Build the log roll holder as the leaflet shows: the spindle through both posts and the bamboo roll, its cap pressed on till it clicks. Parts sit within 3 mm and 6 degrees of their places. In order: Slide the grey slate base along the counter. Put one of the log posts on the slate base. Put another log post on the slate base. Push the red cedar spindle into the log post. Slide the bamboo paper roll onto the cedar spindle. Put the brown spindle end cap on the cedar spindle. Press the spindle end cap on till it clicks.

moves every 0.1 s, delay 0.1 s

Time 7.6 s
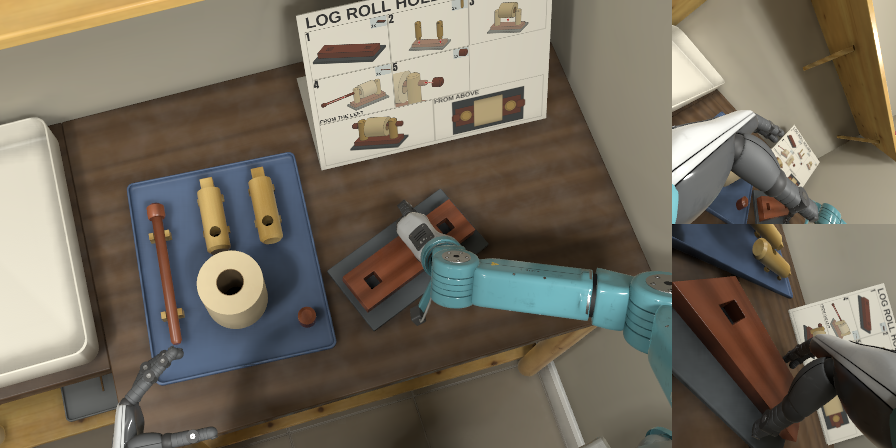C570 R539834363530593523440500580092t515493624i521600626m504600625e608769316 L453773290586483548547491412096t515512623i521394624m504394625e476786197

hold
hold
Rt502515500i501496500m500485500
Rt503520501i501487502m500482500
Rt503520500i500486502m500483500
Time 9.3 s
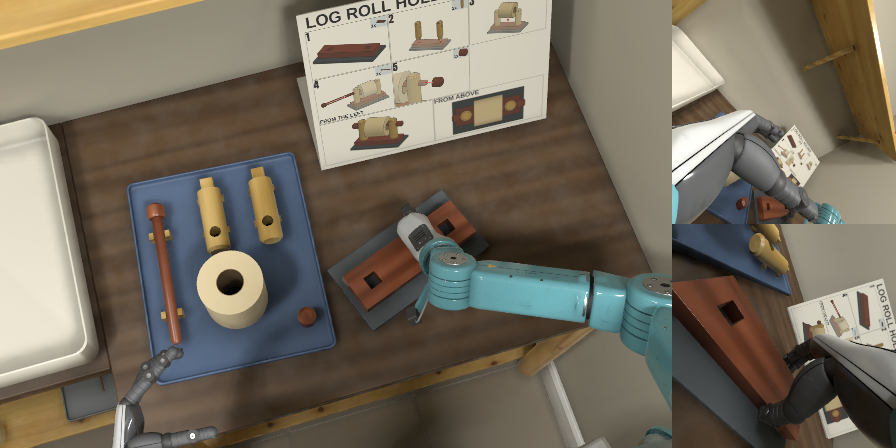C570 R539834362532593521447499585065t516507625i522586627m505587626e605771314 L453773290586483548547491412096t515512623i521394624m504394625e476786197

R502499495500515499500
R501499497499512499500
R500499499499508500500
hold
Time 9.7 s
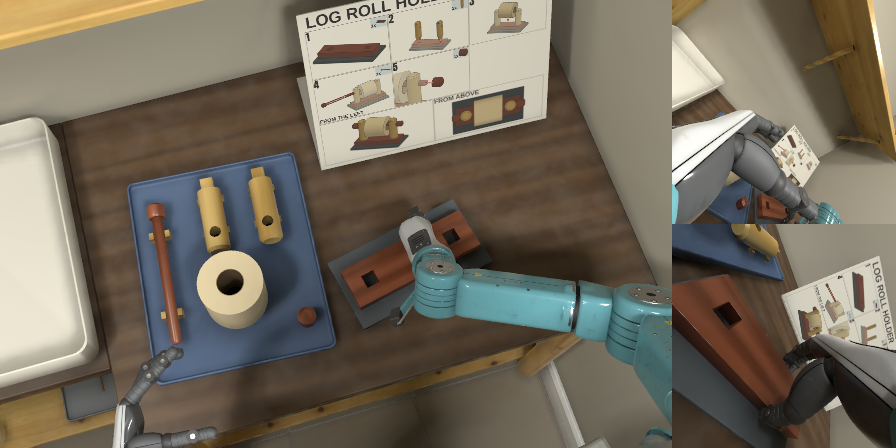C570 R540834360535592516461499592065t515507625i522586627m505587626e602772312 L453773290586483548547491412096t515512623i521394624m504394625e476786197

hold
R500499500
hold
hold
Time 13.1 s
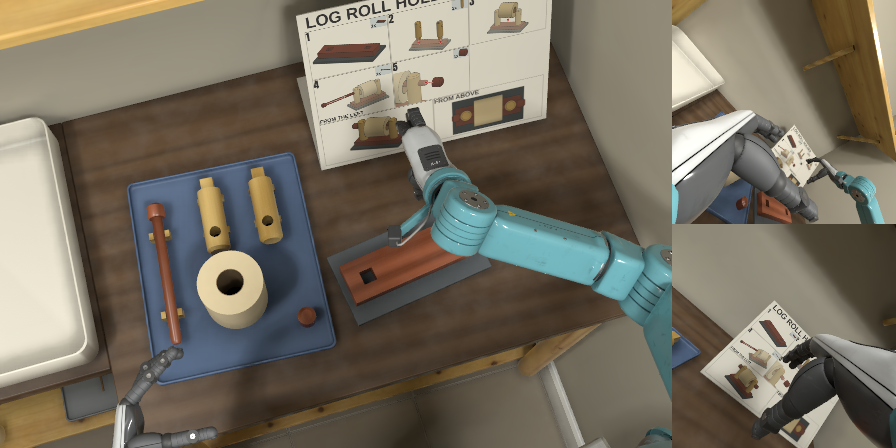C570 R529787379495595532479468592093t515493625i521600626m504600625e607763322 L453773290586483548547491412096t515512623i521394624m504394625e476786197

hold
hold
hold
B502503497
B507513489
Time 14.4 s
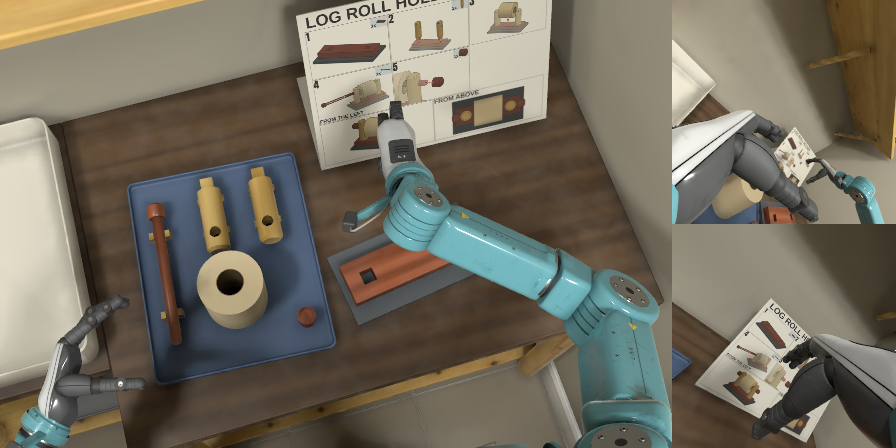C570 R519788383501595532495468595093t515493625i521600626m504600625e585763312 L428774309593482532531491405096t515512623i521394624m504394625e433786214

hold
hold
hold
hold
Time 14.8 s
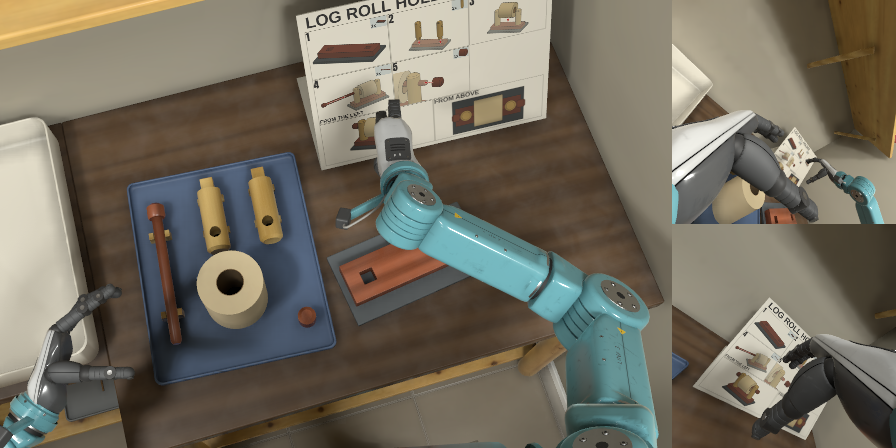C570 R520788383501595532497468595093t515493625i521600626m504600625e585763312 L428773310594483531529491405096t515512623i521394624m504394625e432786214

hold
hold
hold
hold
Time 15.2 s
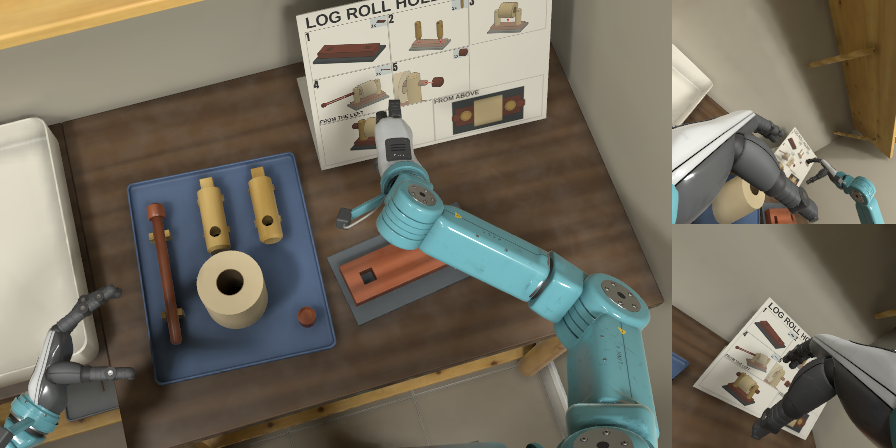C570 R520788383502595532497468595093t515493625i521600626m504600625e585763312 L428773310594483531530491405096t515512623i521394624m504394625e433786214

hold
R500503500e497507497 L500503500
R500509500e492522491 L500509500e498508499
R500518500e488535488 L500517500e497515498
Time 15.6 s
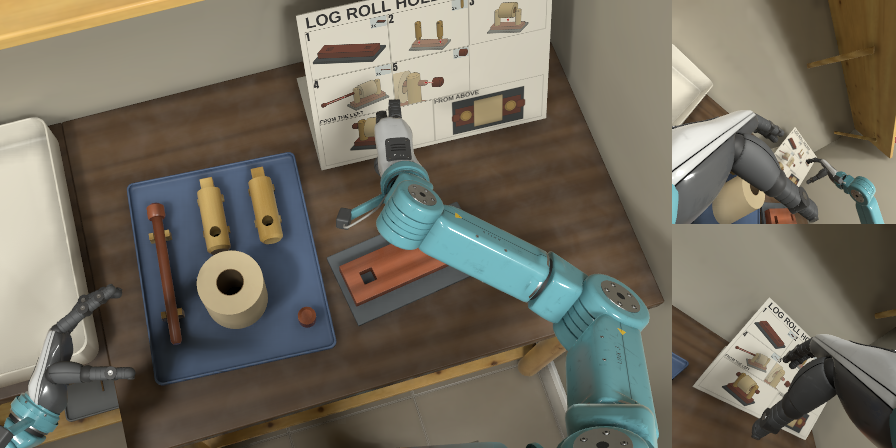C570 R520788383502595532497468595093t515493625i521600626m504600625e585764312 L428774310594483531530491405096t515512623i521394624m504394625e433786214

R500524500e487540486 L500524500e497520498
R500528500e486540485 L500528501e499521499
R500525500e488535489 L500524501e499520500
R500521500e490531492 L500520500e499520499
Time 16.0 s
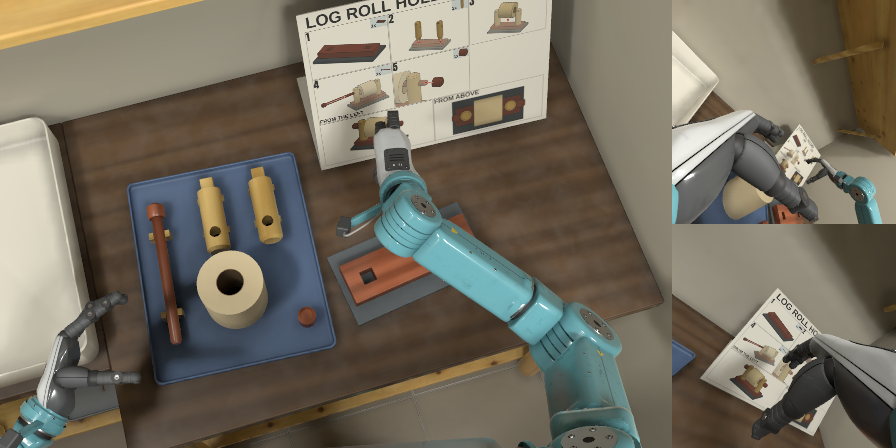C570 R520798383501595532496469595093t515493625i521600626m504600625e579780306 L428784311594483531530491405096t515512623i521394624m504394625e432794214

R500520500e489531492 L500520500e499520499
R500520500e488531492 L500520500e499520499
R500518500e487531492 L500518500e498520499
R500512500e485529493 L500513500e497519498
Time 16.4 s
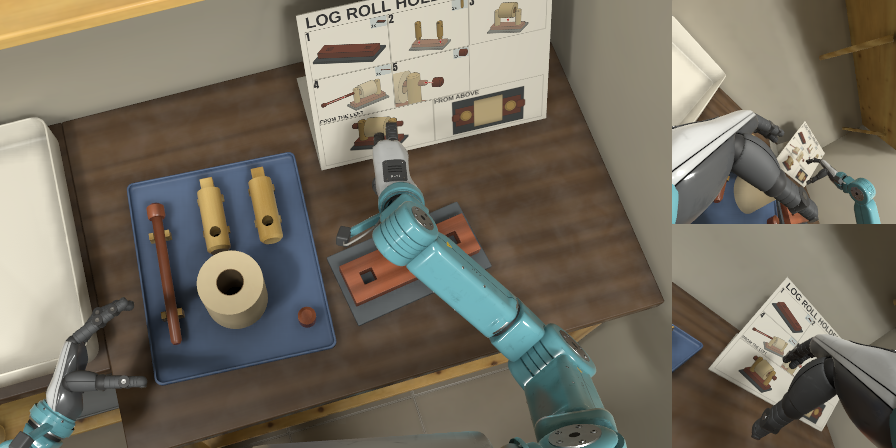C570 R520808383501595532497468595093t515493625i521600626m504600625e573797301 L428793311594483531530491405096t515512623i521394624m504394625e431804213

Re485519492
hold
hold
hold
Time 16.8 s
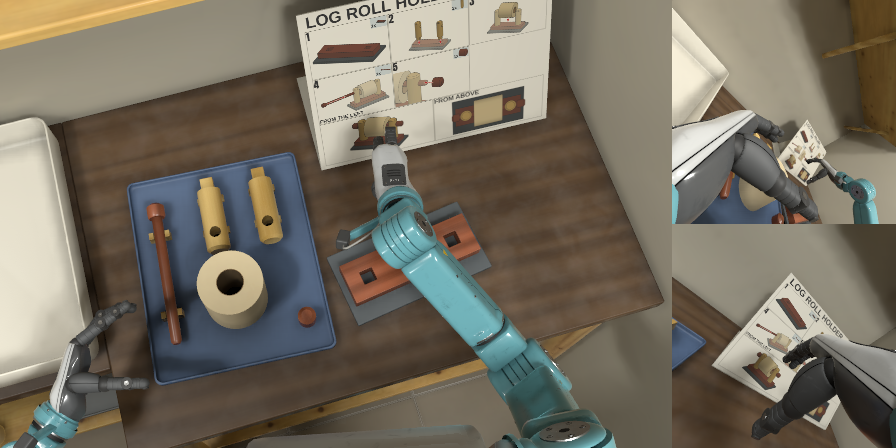C570 R519810383501595532497468595093t515493625i521600626m504600625e569802299 L428795311594483531530491405096t515512623i521394624m504394625e430807213

L500501500
R499500500500499500500t500502500i500498500m500498500
R493497498501495498500t500507500i500493500m500492500
R484494496502490495500t500511500i500489500m500488500
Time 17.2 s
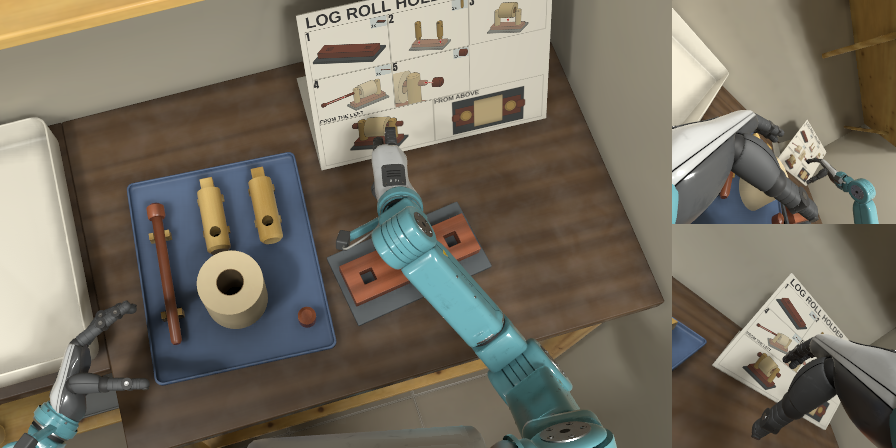C570 R519810383501595532496468595092t515493625i521600626m504600625e570802299 L428796311594483531530491405096t515512623i521394624m504394625e430807213

R475492494503484493500t500510500i500490500m500488500
R467491493504479492500t500510500i500490500m500490500
R463494491504476490500t500503500i500497500m500495500
R462497491504475490500t500503500i500497500m500497500
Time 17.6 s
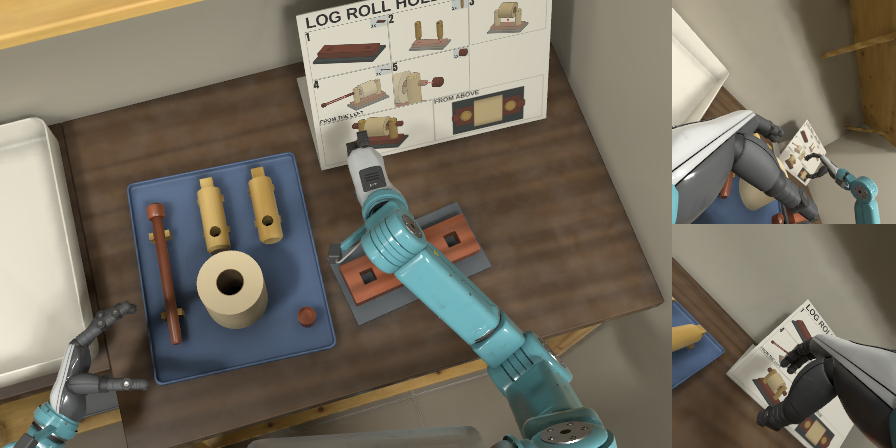C570 R509807381503593536472466590067t515505625i521587626m504586625e569800302 L428796310594483531530491405096t515512623i521394624m504394625e431807213

R462500491504475490500t500502500i500498500
R462502491505475490500
R462504491505474490500t500499500i500502500
R462506491504474490500t500505500i500498500m500497500
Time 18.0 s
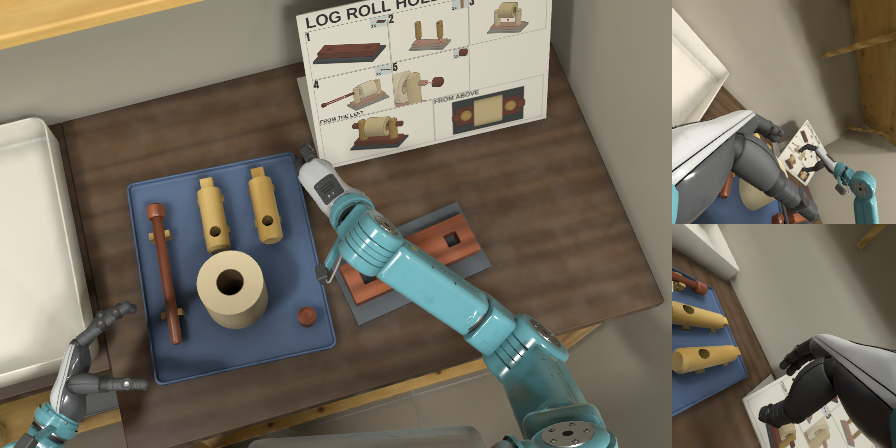C570 R493806378503590544437468570061t515508625i521584626m504584626e567796308 L428796310594483531530491405096t515512623i521394624m504394625e431807213

R462509491504475490500t500500499i500499500m500500499
R462511491504475490500t500504500m500498500
R462513490504474490500t500513499i500492499m500496499
R462515491504474490500t499500500i500500499m500501500
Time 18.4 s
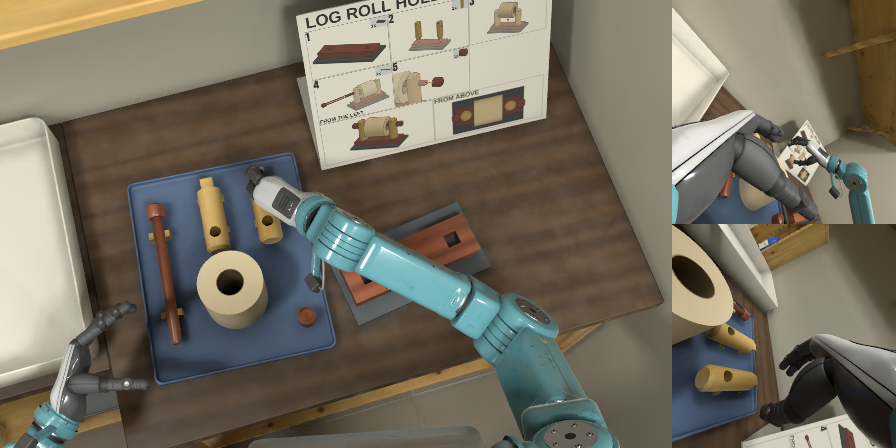C570 R476810374499587550411477539058t515510624i521583626m504582625e563791314 L428796310594483531530491405096t515512623i521394624m504394625e431807213

R462517491504475490500t500497500
R463519491504476491500
R468520492503478492500
R473520494503481493500t500499500
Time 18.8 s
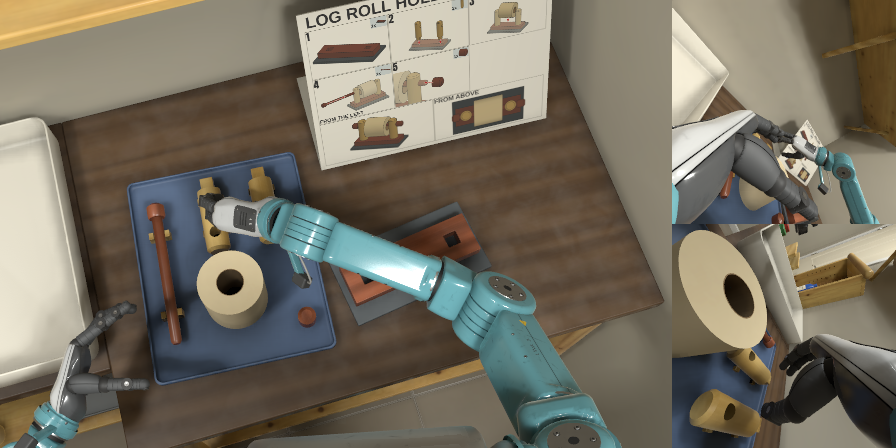C570 R460817371493584554400490503057t515511625i521583625m504583625e554784320 L428796310594483531530491405096t515512623i521394624m504394625e431807213

R479516496502486495500
R485512496501490496500
R493506498501494498500
hold
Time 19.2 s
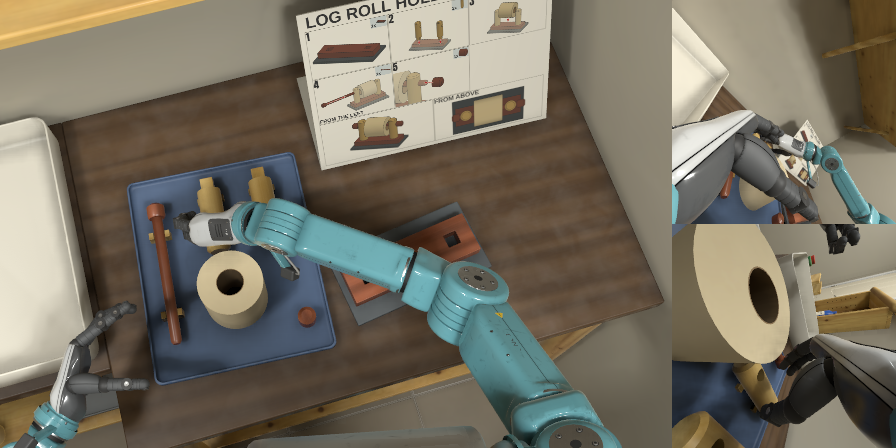C570 R450824369489583555402499480058t515510625i521583625m504583625e544779321 L428796310594483531530491405096t515512623i521394624m504394625e431807213

hold
R500500500
hold
hold
R499508504
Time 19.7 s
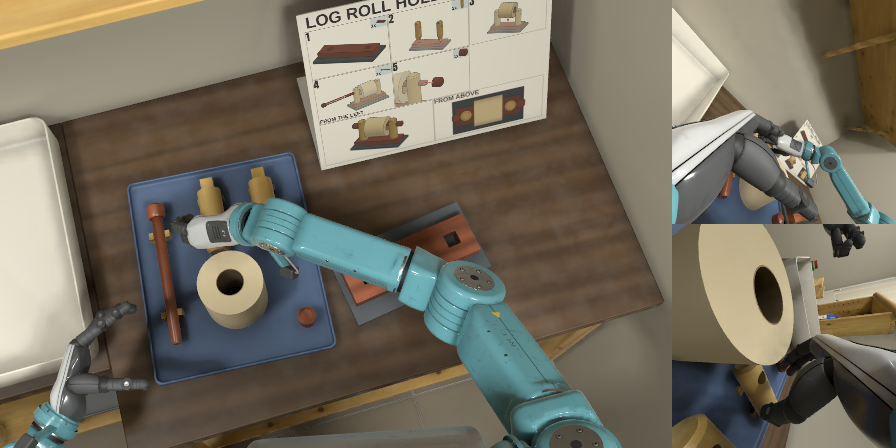C570 R450825368488583555402500478058t515510625i521583625m504583625e544778321 L428796310594483531530491405096t515512623i521394624m504394625e431807213

R497515509499501500500
R496518511
R496518512e485492499
R497517511e484490500
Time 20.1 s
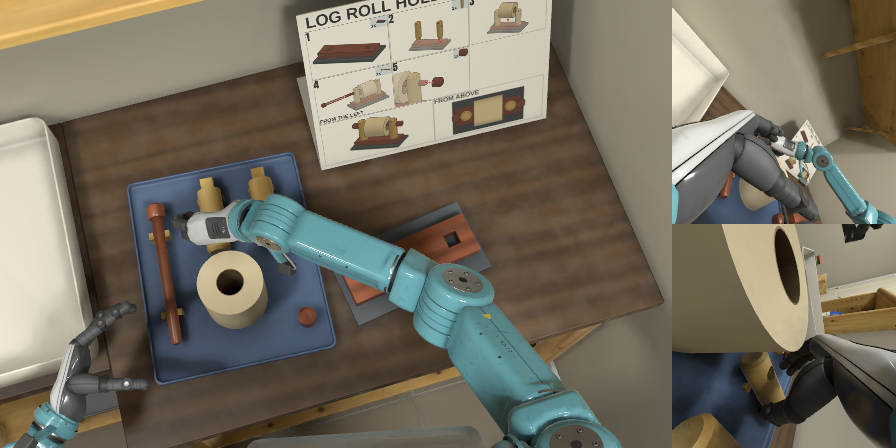C570 R448832373488583554402500479058t515510625i521583625m504583625e538777320 L428796310594483531530491405096t515512623i521394624m504394625e431807213

R498515510e485491499
R499509506
hold
hold
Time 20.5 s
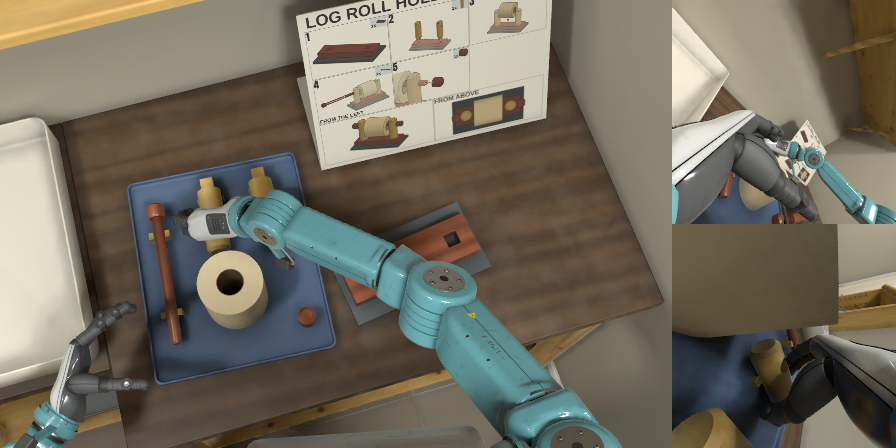C570 R448836375488583554402500479058t515510625i521583625m504583625e534774320 L428796310594483531530491405096t515512623i521394624m504394625e431807213

hold
R500500500500500499500
hold
hold
hold
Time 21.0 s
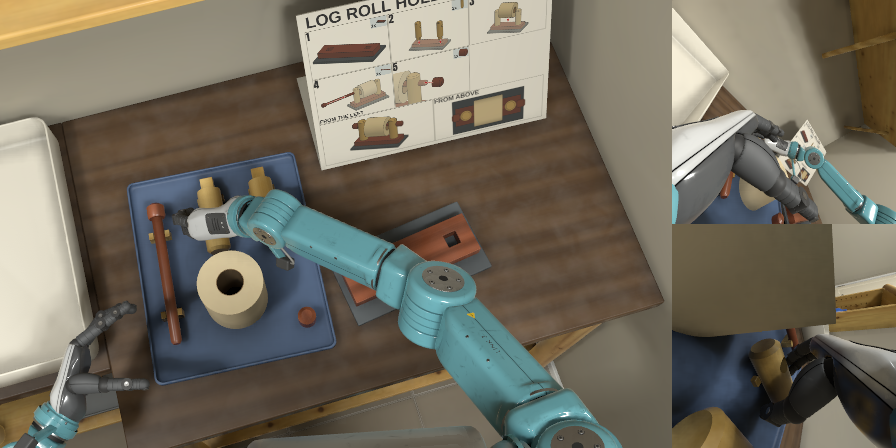C570 R448836376489583554402500479058t515510625i521583625m504583625e534774320 L428796310594483531530491405096t515512623i521394624m504394625e430807213

Rt502515500i501487501m500487501
Rt502519500i501489501m500489501
Ri501488501m500488501
Rt501510499i500489499m500489499
R500500500t501514498i499487499m500487499
